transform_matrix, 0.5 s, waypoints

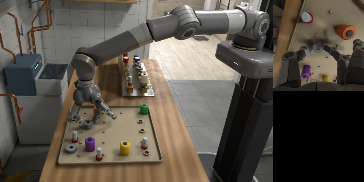R 799 33 38, -1 -1 -100, -96 -29 2, 34, tips 0 -31 175, 30 114 166, 0 26 177, -30 111 168. Base. Camera 891 944 677, -28 -84 -47, -96 28 6
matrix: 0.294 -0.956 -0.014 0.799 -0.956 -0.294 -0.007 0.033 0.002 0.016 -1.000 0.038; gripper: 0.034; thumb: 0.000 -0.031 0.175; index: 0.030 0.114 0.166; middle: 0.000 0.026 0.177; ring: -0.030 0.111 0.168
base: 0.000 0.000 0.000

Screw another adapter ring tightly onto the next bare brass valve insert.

matrix: 0.294 -0.956 -0.015 0.732 -0.956 -0.294 -0.007 0.006 0.002 0.017 -1.000 0.085; gripper: 0.019; thumb: 0.000 -0.020 0.172; index: 0.030 0.100 0.174; middle: 0.000 0.011 0.173; ring: -0.030 0.109 0.170
